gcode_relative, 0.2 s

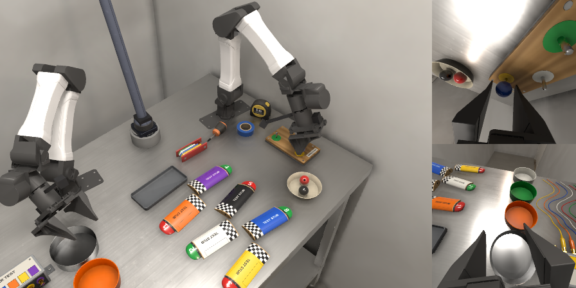R 296 -327 110, 76 24 -61, 45 -86 23, 75. L 377 360 41, 45 13 -88, -47 88 -11, 44. Camera 944 -395 942, -58 42 -70, 60 80 0

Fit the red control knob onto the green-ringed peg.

T2 G91 G1 X-1.2 Y-0.3 Z3.7
